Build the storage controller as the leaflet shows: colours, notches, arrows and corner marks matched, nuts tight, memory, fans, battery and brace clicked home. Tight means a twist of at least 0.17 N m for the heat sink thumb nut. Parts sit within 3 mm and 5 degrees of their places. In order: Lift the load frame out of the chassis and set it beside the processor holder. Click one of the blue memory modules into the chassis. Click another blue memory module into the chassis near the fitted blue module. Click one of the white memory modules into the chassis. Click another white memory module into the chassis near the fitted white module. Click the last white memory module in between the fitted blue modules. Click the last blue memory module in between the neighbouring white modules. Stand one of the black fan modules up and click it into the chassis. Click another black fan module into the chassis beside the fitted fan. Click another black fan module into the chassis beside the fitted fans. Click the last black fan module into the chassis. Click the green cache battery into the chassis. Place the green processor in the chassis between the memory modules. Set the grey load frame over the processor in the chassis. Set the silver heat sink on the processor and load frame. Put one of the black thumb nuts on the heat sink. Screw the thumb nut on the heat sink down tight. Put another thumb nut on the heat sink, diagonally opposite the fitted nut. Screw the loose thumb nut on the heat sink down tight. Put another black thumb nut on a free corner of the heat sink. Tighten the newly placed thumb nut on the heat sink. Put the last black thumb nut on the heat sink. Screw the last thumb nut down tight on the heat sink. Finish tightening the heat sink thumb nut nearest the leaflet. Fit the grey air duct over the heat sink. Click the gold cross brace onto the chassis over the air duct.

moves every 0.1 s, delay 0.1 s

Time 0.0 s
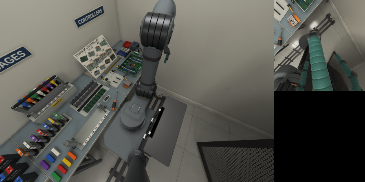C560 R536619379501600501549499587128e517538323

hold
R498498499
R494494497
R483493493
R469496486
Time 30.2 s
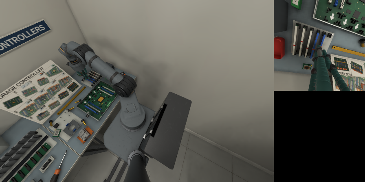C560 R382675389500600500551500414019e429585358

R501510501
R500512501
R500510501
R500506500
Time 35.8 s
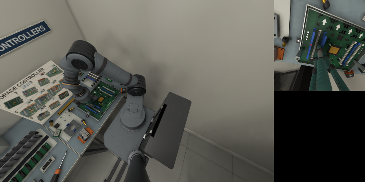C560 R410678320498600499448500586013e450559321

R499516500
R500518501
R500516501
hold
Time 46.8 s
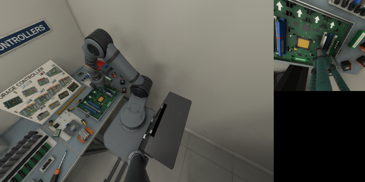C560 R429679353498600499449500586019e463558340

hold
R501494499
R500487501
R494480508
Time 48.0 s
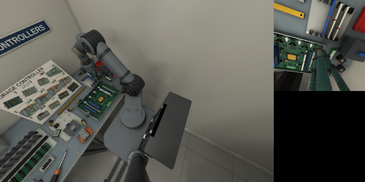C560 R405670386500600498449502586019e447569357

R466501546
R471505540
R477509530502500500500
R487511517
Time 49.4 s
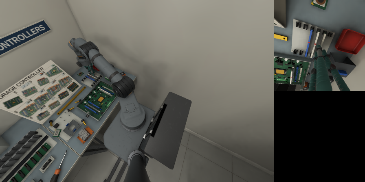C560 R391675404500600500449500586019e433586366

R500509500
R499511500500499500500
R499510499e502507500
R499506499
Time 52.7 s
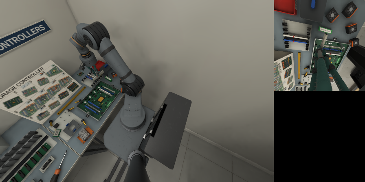C560 R416655381499600501596501528013e460554349

R518500484500538499500
R518500483500539500500e517492490
R518500483500539500500e518494490
R519500483499538500500e515493491
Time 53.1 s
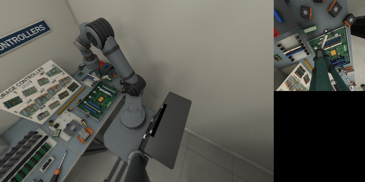C560 R423655375499600501597501477013e466551345

R518503484499537500500
R517513484499536499500
R516524486500533499500
R511533491500523500500
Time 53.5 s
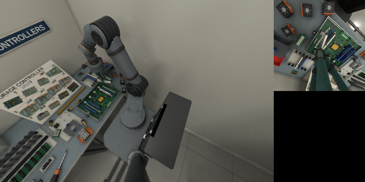C560 R431657368499600501570501428013e471548342

R505537495500512500500
R502529499500504500500
R500519500
R500508500
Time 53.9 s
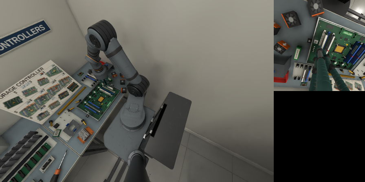C560 R434672365500600501552501414013e467553344

hold
hold
hold
hold
hold
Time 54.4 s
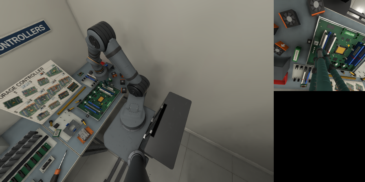C560 R434674365499600501552501415013e466554345

hold
R500504499
R500508499500501500500
R500509500
R500508500
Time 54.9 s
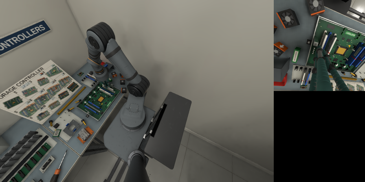C560 R434677365499600501551501414013e464555346

R500510500
R500514500
R500516500
R500518500
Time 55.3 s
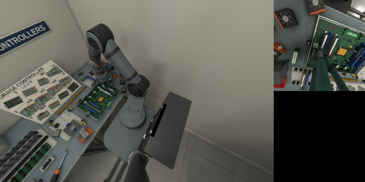C560 R433679365499600501551502414013e462557347

R500516500
hold
R500514500
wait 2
R500510500
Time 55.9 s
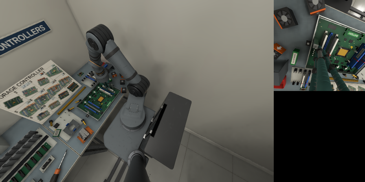C560 R433679365498600501551502414013e462557348

R500506500
R500502500
R500498500
hold
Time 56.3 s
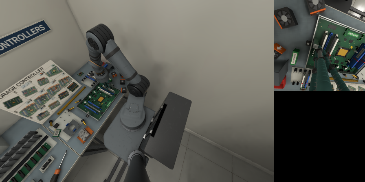C560 R434679364499600501551502414013e463556346

R500497500
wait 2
R500497500499500499510
R500497500499500499506
R500498500
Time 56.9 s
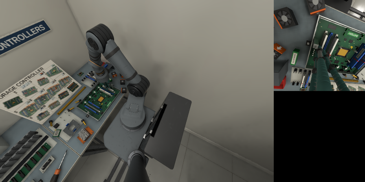C560 R434679364499600501551501414014e463557346

R501501500500500500500
hold
hold
hold
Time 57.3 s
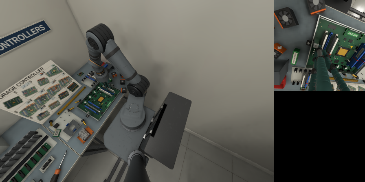C560 R434679365499600501551501414019e463556347

R500495499
R499488500
R495479504
R488475510
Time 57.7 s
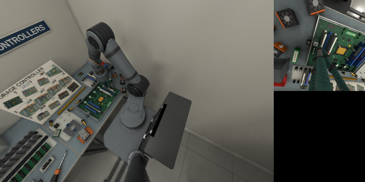C560 R433674365499600501551501414019e465554345

R474483520
R463495529
R457500533e469522519
R456501534e469525519
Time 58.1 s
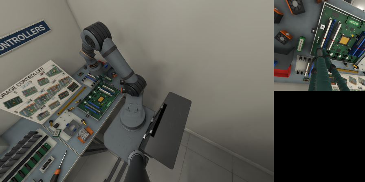C560 R419669376500600500551500414019e457558350

R457500534500500500500e468526519
R457500534
R456501534
R458502533
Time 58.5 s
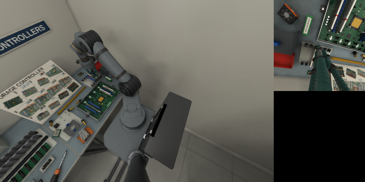C560 R400669392501600499551499414019e441571359

R465505528
R473508521
R485511512
R495512505
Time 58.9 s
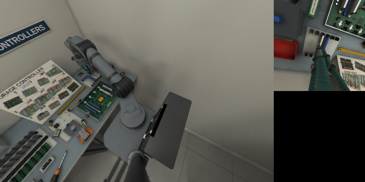C560 R389671400501600499551499414019e432582363

R500507502
R500502500
hold
hold
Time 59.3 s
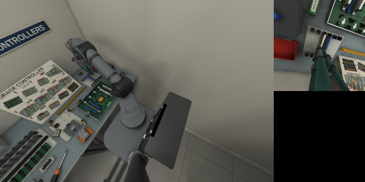C560 R388674401500600500551500414019e430584364

hold
hold
hold
R500505500
R500510500
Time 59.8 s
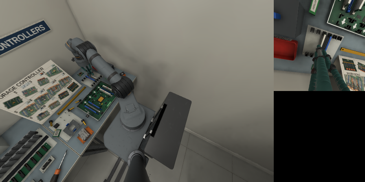C560 R388675401500600500551500414019e430585364

R501512500
R500511500
R500506500
hold
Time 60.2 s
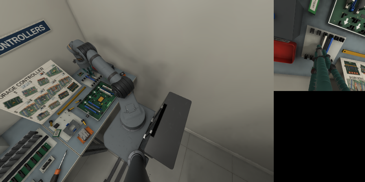C560 R388679401500600500551500414019e430586364

hold
hold
R500501500500500500489
hold
R500500500
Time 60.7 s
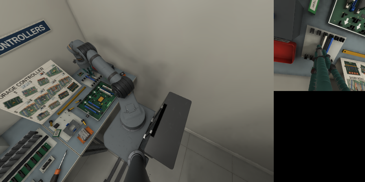C560 R388679401500600500551500414015e430587364

hold
hold
hold
hold
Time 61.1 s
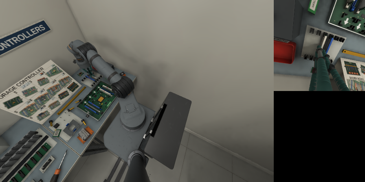C560 R388679401500600500551500414013e430587364

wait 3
R501499501
hold
hold
R501500501500500500504
hold
hold
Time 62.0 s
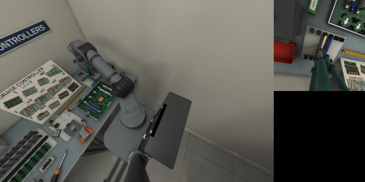C560 R388679401500600500551500414013e430586364

hold
R501494501
R501486500
R502476496
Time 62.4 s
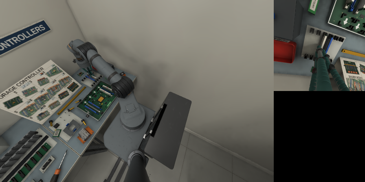C560 R389676401500600499551500414013e431585364

R503470488
R507478469500500499500e512471482
R511490453e516469475
R514497446e517470472
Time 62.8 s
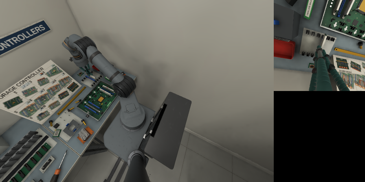C560 R391668392500600501551501414013e434576359

R514499444e516474472
R514500444
R514500444
R514500445500500499500
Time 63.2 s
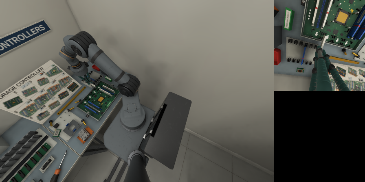C560 R397667364499600501551501414013e443561343

R515500444
R514500444
R514500445
R514500445
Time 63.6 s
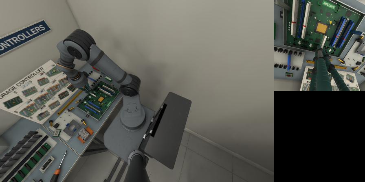C560 R403667342499600502551502414013e446556333

R513501447499500500500
R511506455
R509511466
R504513482e496507492
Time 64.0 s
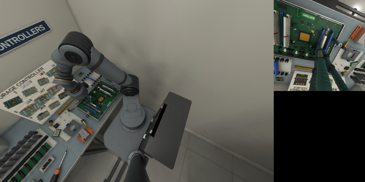C560 R409669319499600501551501414013e449552320

R501513495
R500508500
hold
hold
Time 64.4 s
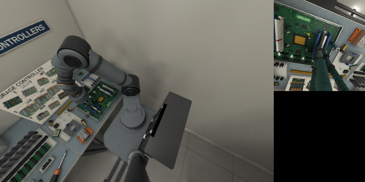C560 R409673317499600500551501414013e447554319

hold
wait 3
R499503500501500500500
R499506499502500499500
R499507499
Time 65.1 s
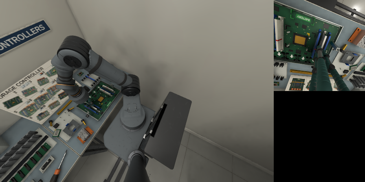C560 R409674318500600501551501414013e446555319

R500506500
R501506500
R500507501
R498508502
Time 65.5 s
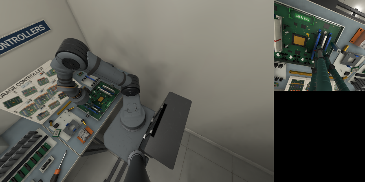C560 R409676317500600502551502414013e444556318

R498509502
hold
hold
R498503501
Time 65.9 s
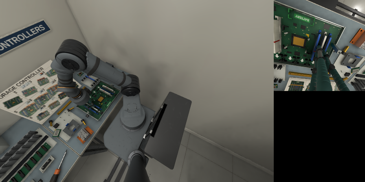C560 R408677317500600502551501414013e443557319

R498501501
R498500501
hold
hold
R498500502500500500510
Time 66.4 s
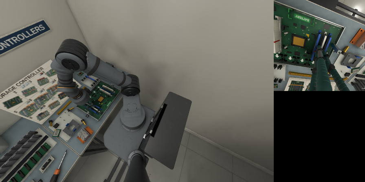C560 R409677317500600502551501414013e444556318

R498500502500500500506
hold
R500501500
hold
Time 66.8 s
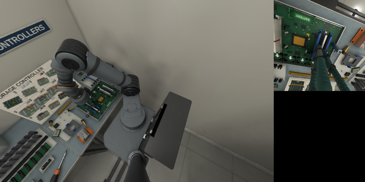C560 R409677317500600502551501414019e444556318

hold
hold
R500497500
R500494500
R500495500
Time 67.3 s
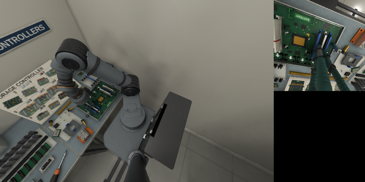C560 R409675317500600502551501414019e445556318

R500498500500500501488
hold
R499500499500500500500
hold
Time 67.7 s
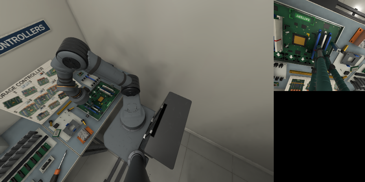C560 R409675317500600502551502414008e446555318

R499501500
R500504500
R500507500
R501509500
